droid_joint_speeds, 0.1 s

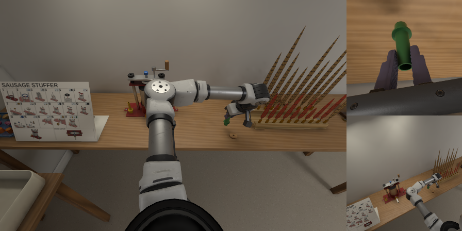R joints -13 98 97 97 107 86 79, 766 -279 105, 41 11 -91, -26 96 -1, 19. Torso joints 602. Base. Camera 251 1 616, 71 1 -70, 1 -100 0

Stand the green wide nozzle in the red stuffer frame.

[-0.57, 0.06, -0.01, 0.22, -0.01, -0.18, 0.31, 1.00, 0.000, 0.000, 0.000, 0.00]
